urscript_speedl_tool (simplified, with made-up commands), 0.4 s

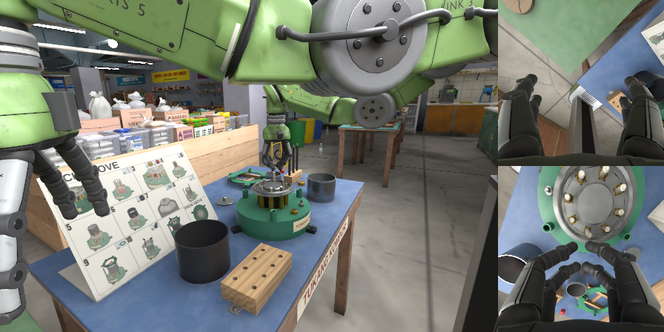R 88 247 846, -1 100 -1, -100 -1 -7, 10, tips 18 -12 146, 18 14 146, -18 9 145, -18 -8 145. L -195 126 203, 0 100 0, -15 0 99, 126, tips 18 74 147, 18 -74 147, -18 -74 147, -18 74 147. Base. Camera 1186, -1 28 96, 100 4 0

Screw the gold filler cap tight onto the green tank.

right: speedl(in_tool([-0.090, -0.075, 0.003, 0.01, -0.01, -1.48]), a=5)
right: rq_move(219)
right: set_thumb([0.000, -0.011, -0.001])
right: set_index([0.000, 0.006, -0.001])
right: set_middle([0.000, 0.016, 0.002])
right: set_ring([0.000, -0.013, -0.001])
left: speedl(in_tool([0.000, 0.000, 0.000, 0.00, 0.00, 0.00]), a=5)
left: rq_move(0)
left: set_thumb([0.000, 0.000, 0.000])
left: set_index([0.000, 0.000, 0.000])
left: set_middle([0.000, 0.000, 0.000])
left: set_ring([0.000, 0.000, 0.000])
set_base([0.000, 0.000, 0.000])
